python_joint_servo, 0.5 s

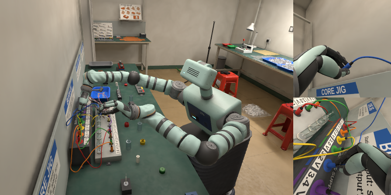R joints 111 68 -73 51 136 -75 -38, 755 -333 153, 28 -15 -95, 51 86 1, 0, tips 11 32 104, 20 43 105, 5 39 103. L joints 108 43 -60 91 10 -78 128, 751 21 340, 92 -29 -27, -36 -30 -88, 7, tips 12 -29 104, 20 -48 105, 5 -49 105. Torso joints 73. Base. Camera 956 679 747, -47 -76 -45, -86 51 5
right.servo_j([1.930, 1.183, -1.270, 0.896, 2.381, -1.316, -0.665])
right.gripper.move(0.000)
right.move_thumb(0.011, 0.032, 0.104)
right.move_index(0.020, 0.043, 0.105)
right.move_middle(0.005, 0.039, 0.103)
left.servo_j([1.888, 0.753, -1.047, 1.583, 0.179, -1.357, 2.242])
left.gripper.move(0.007)
left.move_thumb(0.012, -0.029, 0.104)
left.move_index(0.020, -0.048, 0.105)
left.move_middle(0.005, -0.049, 0.105)
torso.move(0.073)
base.move(0.000, 0.000, 0.000)

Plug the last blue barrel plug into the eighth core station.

right.servo_j([1.923, 1.181, -1.312, 0.870, 2.411, -1.294, -0.715])
right.move_thumb(0.013, 0.041, 0.101)
right.move_index(0.018, 0.037, 0.103)
right.move_middle(0.004, 0.039, 0.103)
left.servo_j([1.898, 0.745, -1.049, 1.567, 0.180, -1.349, 2.237])
left.gripper.move(0.000)
left.move_thumb(0.014, -0.045, 0.098)
left.move_index(0.018, -0.039, 0.101)
left.move_middle(0.005, -0.041, 0.102)
torso.move(0.071)
